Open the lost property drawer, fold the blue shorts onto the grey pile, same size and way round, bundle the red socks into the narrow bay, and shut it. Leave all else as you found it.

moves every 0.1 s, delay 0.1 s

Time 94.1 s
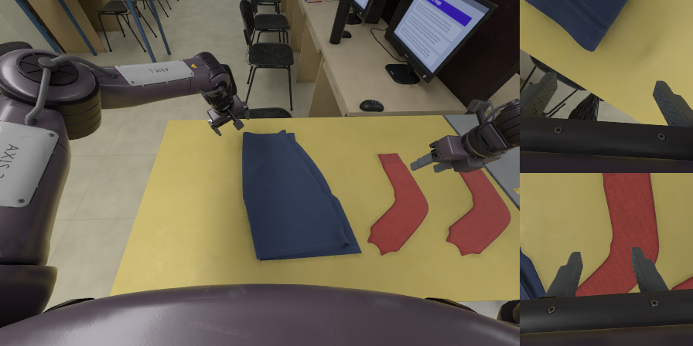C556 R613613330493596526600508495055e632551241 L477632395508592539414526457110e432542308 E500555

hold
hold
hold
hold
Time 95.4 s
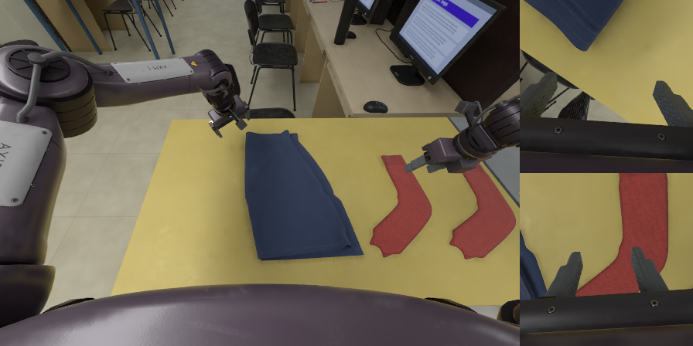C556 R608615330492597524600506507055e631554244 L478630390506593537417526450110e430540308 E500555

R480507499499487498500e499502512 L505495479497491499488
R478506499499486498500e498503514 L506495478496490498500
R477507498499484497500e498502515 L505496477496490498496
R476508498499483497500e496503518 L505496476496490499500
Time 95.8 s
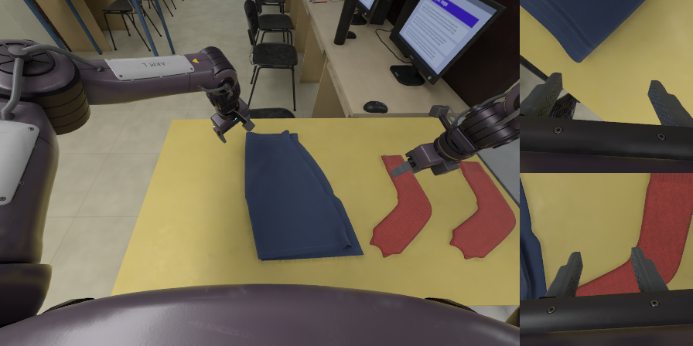C556 R599618330491597520596503529055e630554248 L480628381503594533426524437094e428538307 E500555

R475508498499483497503e496503518 L506498474495489499496
R474509498498483497500e495502520 L508499474495488498500
R474508499498483497500e494500522 L507500473495488498495
R474509499498482497500e493502522 L506500473495488498500
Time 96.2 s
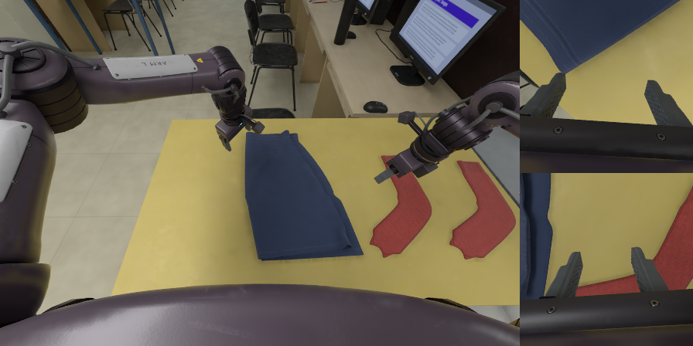C556 R588623330491598515585500553058e628554256 L484628370500596526439521423085e428538307 E500555

R473509498499481497500e492503522 L506501473495489499496
R473509498499481497500e491501523 L508501473495489499500
R474508499498482497500e490500524 L508502472495488498496e505499501
R474509499498482497500e489498525 L507503472495488498500e505493500
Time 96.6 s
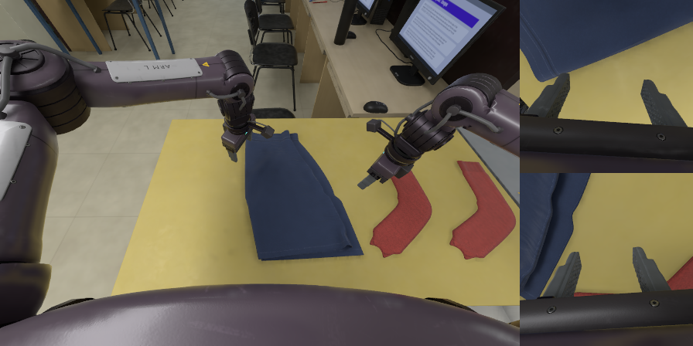C556 R576627330492599510566498575058e625555265 L487628358498598519454516412077e428538307 E500555

R474509498499482497500e488495524 L507503474496488498495e506493500
R474508498499482497500e487494524 L507505474496488498500e505494500
R475508498498483498500e485494524 L507505474495489498497e507497501
R476508499498484498500e484493523 L507506475495490499500e505501501
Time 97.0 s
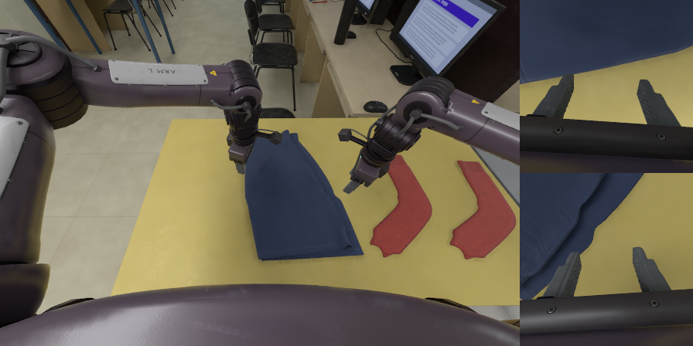C556 R565631330494600506543498590058e619552275 L490630347498599512472511405069e430535307 E500555

R477508499499484497500e484493523 L507507476496490499496e504507502
R479507499499485497500e483492521 L506507478496490498500e501509502
R480506499499486498503e483491519 L505507479496491498500e502509502
R481506499499487498500e483490518 L504508480497492499500e503509502
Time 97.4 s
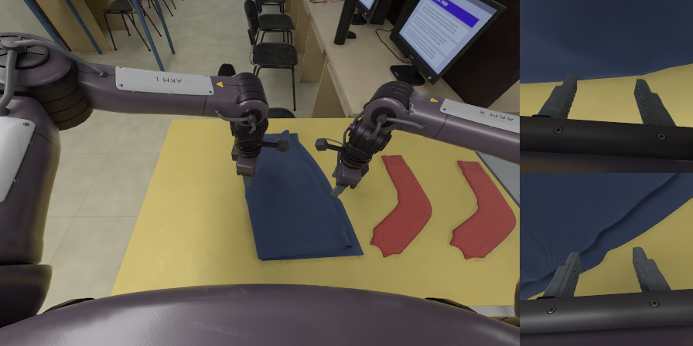C556 R556635330497600502520499598058e612548284 L494634337499600505487505401065e430538308 E500555

R483505499499488498500e483490517 L505507482497492499496
R485504499499490498500e484488515 L505507484497493499500
R488504499500492499500e485489512 L503507486498495499500
R493502499500495499500 L501504492499497499500
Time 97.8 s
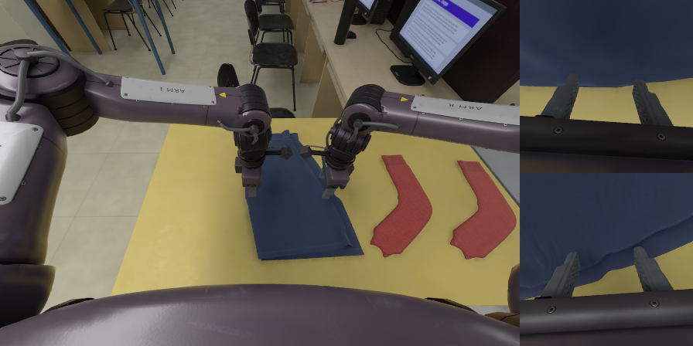C556 R549637330500600500503500600061e606543290 L496637329499600501498501400061e431541308 E500555

L500501497
R499499499
hold
hold
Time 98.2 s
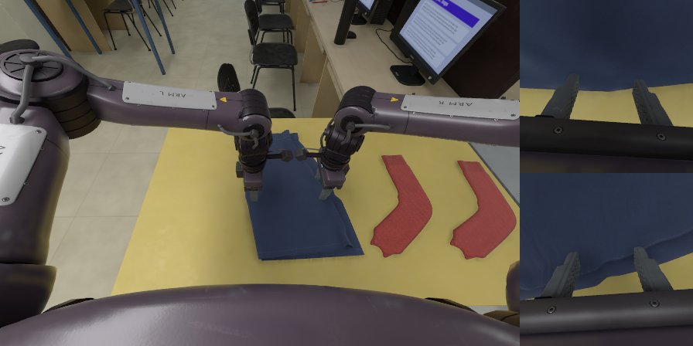C556 R548638330500600500500500600061e605542291 L497638328500600500500500400061e431542308 E500555

hold
hold
L499500499
R499499500
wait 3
R499502498 L499501499
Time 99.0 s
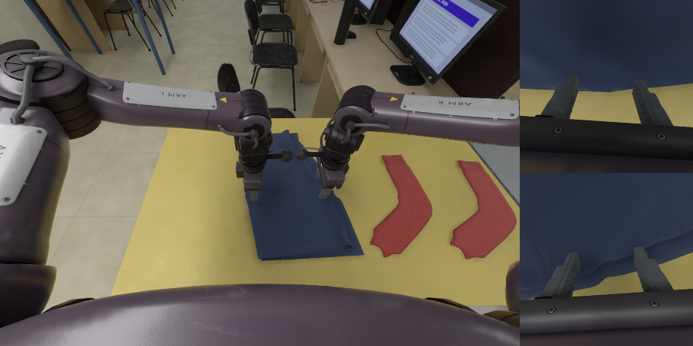C556 R548638330500600500500500600061e605543291 L497638328500600500500500400061e431542308 E500555

R499504498 L499504499
R499506499 L499506499
R498507499 L499507499
R498507499 L499508500
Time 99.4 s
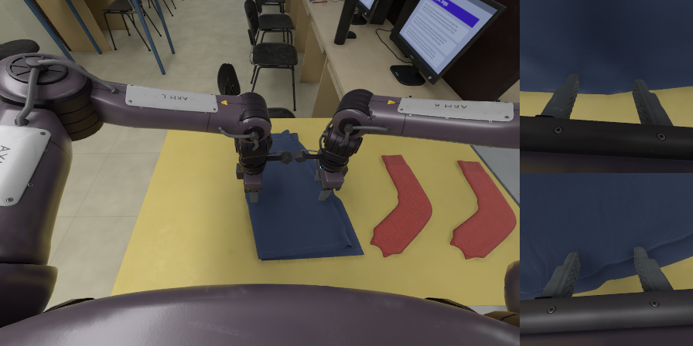C556 R548641330500600500500500600061e604544292 L497641328500600500500500400061e431543308 E500555

R498507499 L499508500
R498508499 L499508499
R498508498 L499508499
R498508498 L499508499
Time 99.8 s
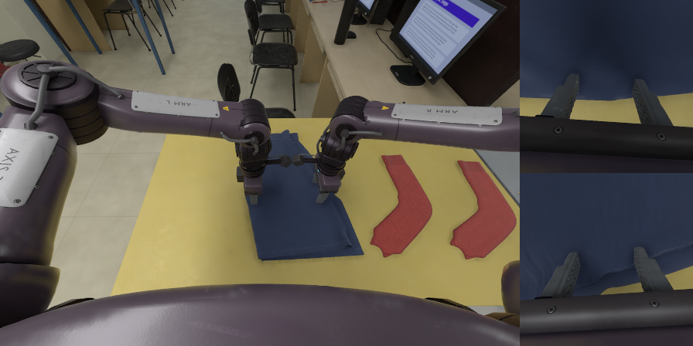C556 R547644330500600500500500600061e604546293 L496645328500600500500500400061e431546309 E500555

R498507499 L499507499
R499506499 L499506499
R499505499500500500497 L499505499
hold
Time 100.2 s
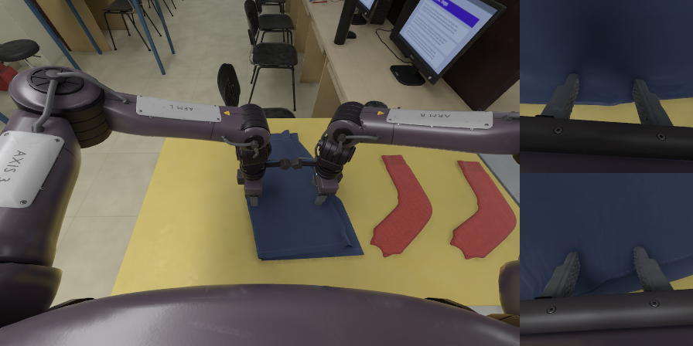C556 R547647330500600500500500600061e603547293 L496647329500600500500500400061e432547309 E500555

L499503499500500500497
R499502499500500500496 L499503499500500500509
R499502499500500500509 L499502499
hold
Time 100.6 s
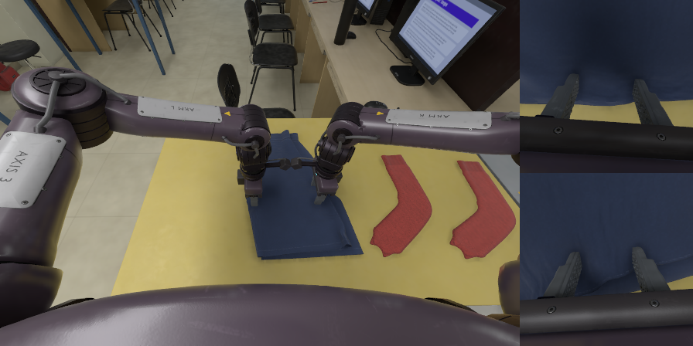C556 R547647330500600500500500600058e603547294 L497647329500600500501500400060e432547309 E500555

hold
hold
hold
hold
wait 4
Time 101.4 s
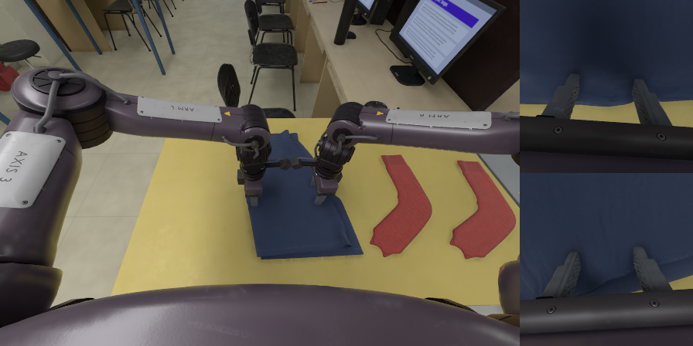C556 R547647330500600500500500600060e603547294 L497647329500600500501500400060e432547309 E500555

hold
R499502498500500500494 L499502499500501500494
R499503498500500500490 L499503499500501500490
R500503499500500500490 L499503499500500500490
R500503499500500500490 L499503499500500500490
R500503499500500500495
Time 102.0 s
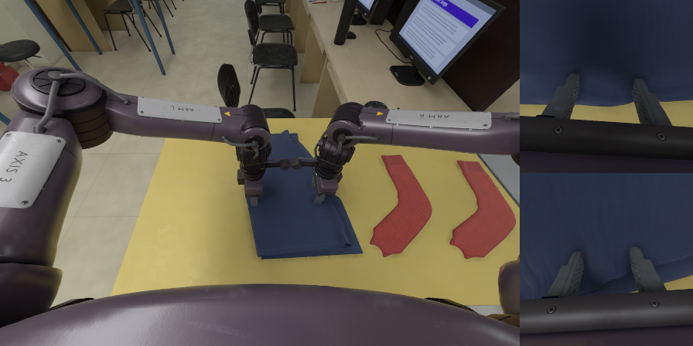C556 R547647330500600501500499600051e603548294 L497647329500600500500500400050e432547309 E500555

L499503498500500500497
hold
hold
hold
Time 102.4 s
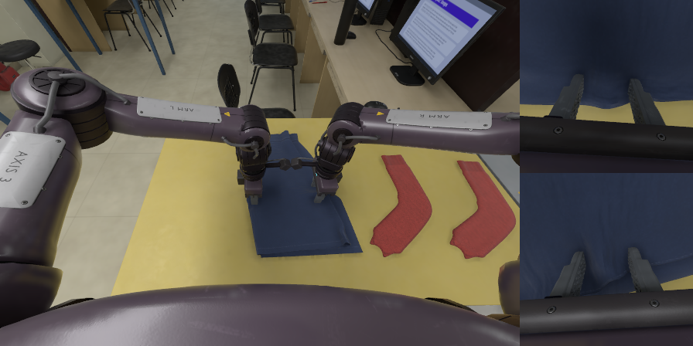C556 R547647330500600500499500600048e603547294 L497647329500600501500501400050e432547309 E500555

hold
hold
R500503498500500500492 L499502499499500501493
hold
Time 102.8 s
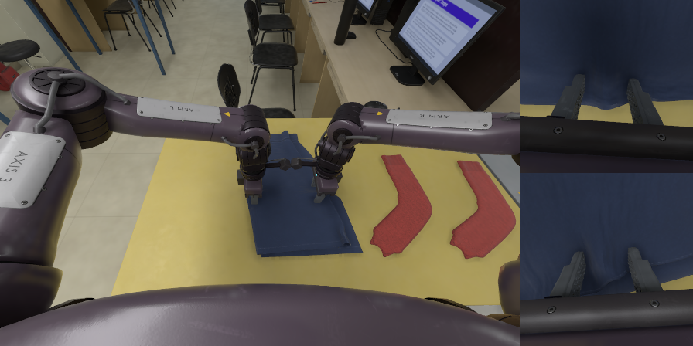C556 R547647330500600501499499600048e603548294 L497647329500600500500500400041e432547309 E500555

L499503498500500500497
R500503499499500500504
hold
R500503499500500500493 L499503498499500500495
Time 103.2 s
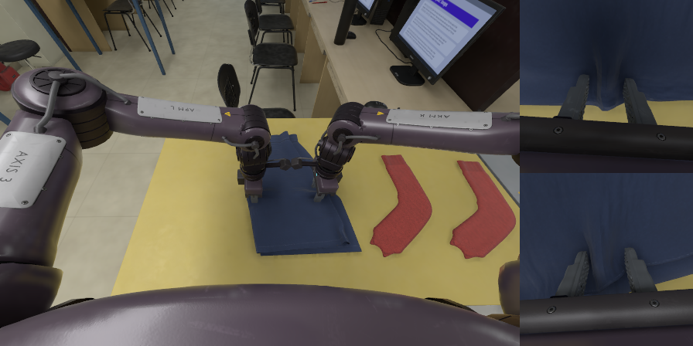C556 R547647330500600500499500600040e603548294 L497647329500600501501501400038e432547309 E500555

hold
hold
hold
hold
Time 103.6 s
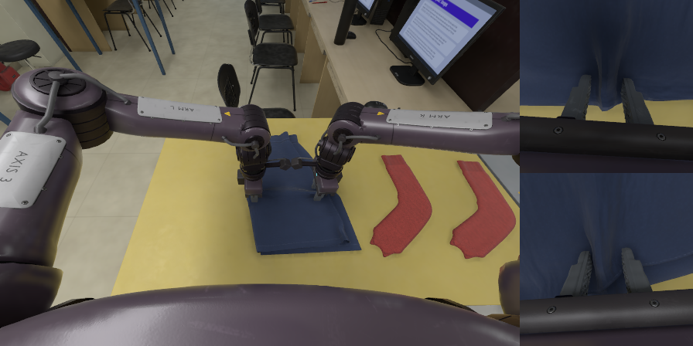C556 R547647330499600500499500600034e603548294 L497647329500600500501500400034e432548309 E500555

hold
R500503498500500499493 L499503499500501500493
hold
hold
hold
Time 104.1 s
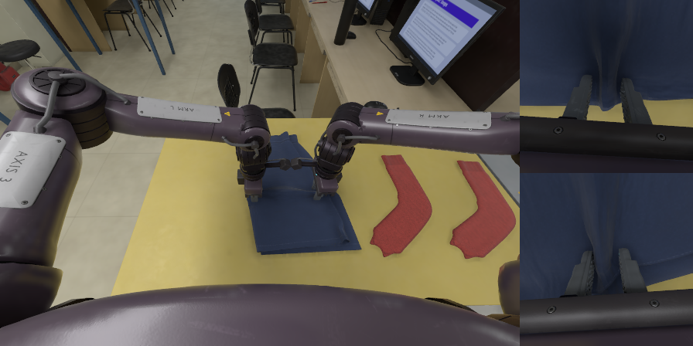C556 R547647330500600501499499600028e603547294 L497647329500600501500501400028e432547309 E500555

L499503498
hold
R500503499500500500493 L499503498499500501492
hold
R500503498499500500493
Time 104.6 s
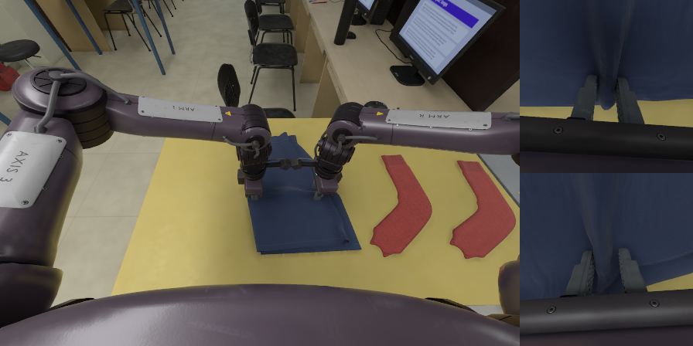C556 R547647330500600501499499600024e603547294 L497647329500600500500500400021e433547309 E500555

L498503498500500500500
hold
hold
R500503499500501500492 L499503498499500500492
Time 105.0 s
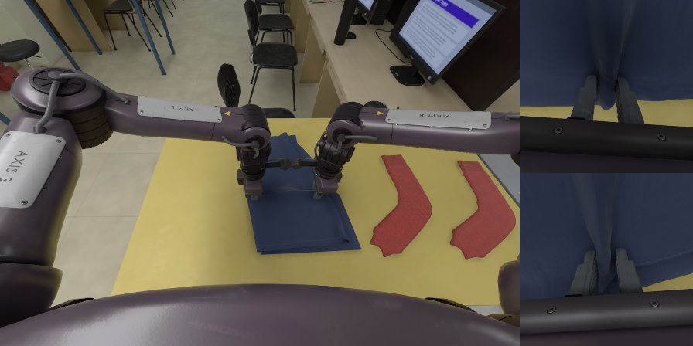C556 R547647330500600500499500600021e603547294 L497647329500600501500501400021e432547309 E500555

hold
hold
hold
L498503498500500501504
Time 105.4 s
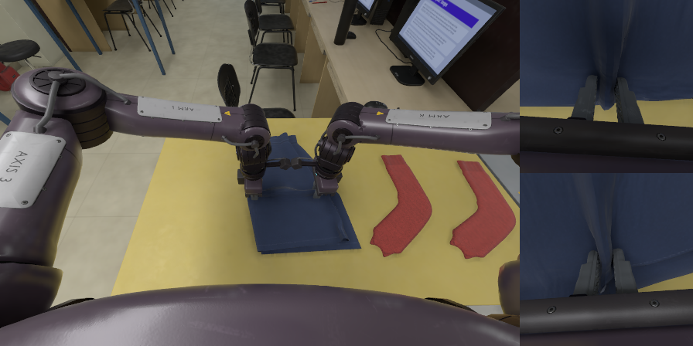C556 R547647330500600500500500600015e603548294 L497647329501600500500500400015e432547309 E500555

L498504498500500501497
R500503499500500500494 L498504498500500500494
hold
R500503499500500500494 L498504498499500501494
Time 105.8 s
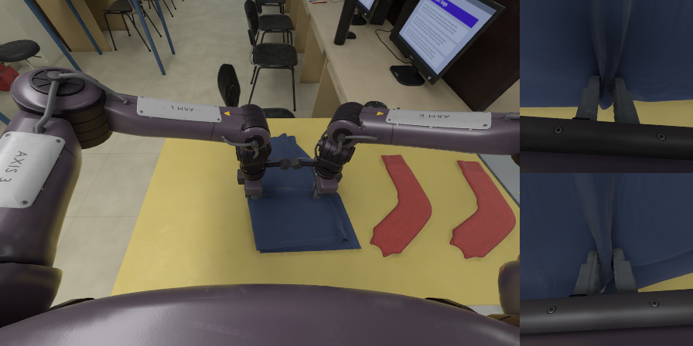C556 R547647330500600500499500600015e603548294 L497647329501600501501501400010e432547309 E500555

hold
hold
L498504499500501500497
R500503499500500500494 L498504499500501500490
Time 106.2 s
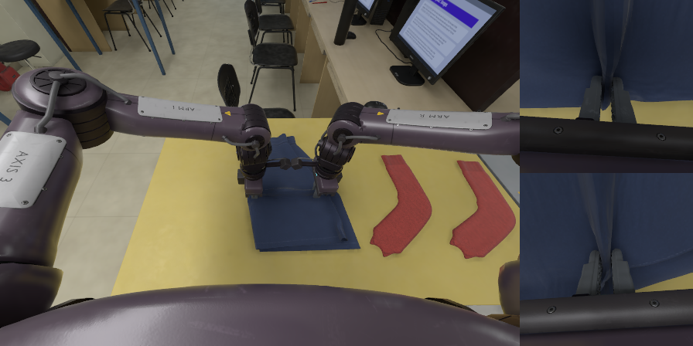C556 R547647330500600500499500600011e603548294 L497647329500600500500500400010e432547309 E500555

R500503499500500500494
R500503499500501499494
R500503499500501499495
R500503499
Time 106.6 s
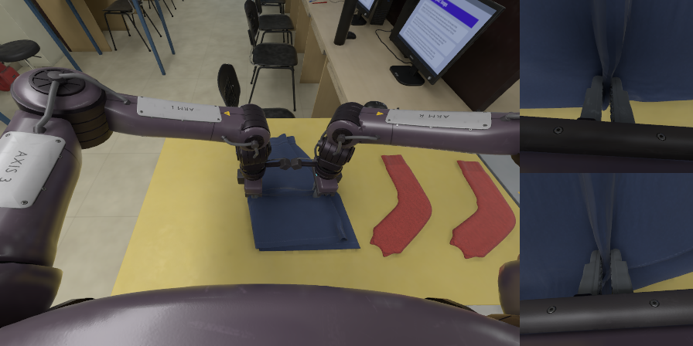C556 R546647330500600501499499600009e603548294 L497647329501600501500501400008e432547309 E500555

hold
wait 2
R500498499 L498498498
R500492499 L498493498e501492500
R500487499 L499487498e500489500
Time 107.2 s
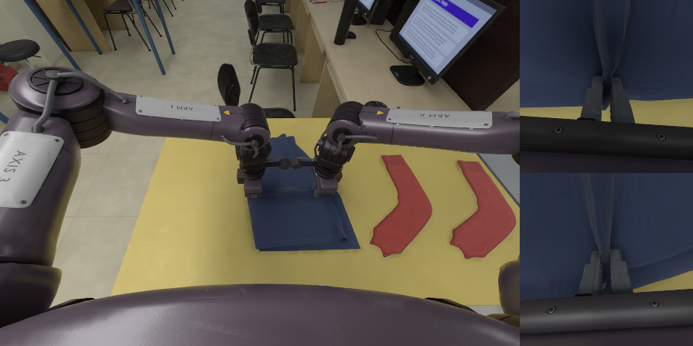C556 R547646330500600500499500600008e603547293 L496646329500600500500500400008e432546309 E500555

R500483498 L500482498e499490499
R499480498500500500500e502492498 L500480498
R500478498e499485499 L499479498e499485498
R499477500e498480499 L499477500e502480498
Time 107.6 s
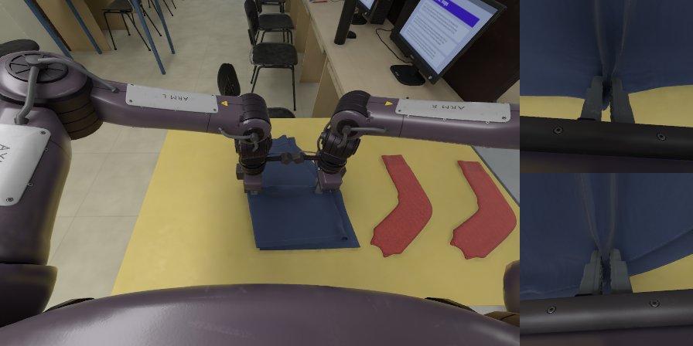C556 R547638329500600500499500600008e604542292 L496638328500600500500500400008e431540308 E500555

R499478499e498484499 L499478499e501483497
R499477499e498482498 L499477499e500485497
R500477499e497481497 L499478498e502483497
R499478499e498483497 L499478498e503481496
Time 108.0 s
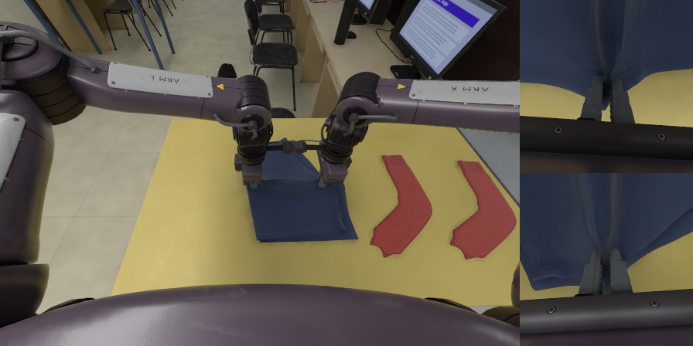C556 R547628329500600500499500600008e604533290 L496628328500600500500500400008e431532306 E500555

R499479498e497484497 L499479499e502483496
R499480499e496483497 L499480499
R500482500e497486497 L499482499
R499484499 L499485499
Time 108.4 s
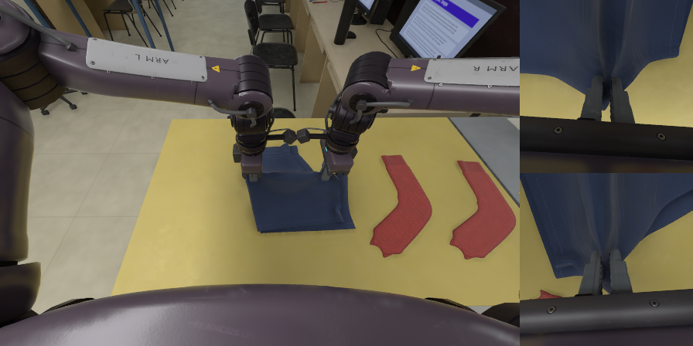C556 R547619330500600500499500600008e603526288 L496619329500600500500500400008e430525304 E500555

R499487499 L500488499e503490497
R499493499 L500492499e505492498
Le502496499
hold
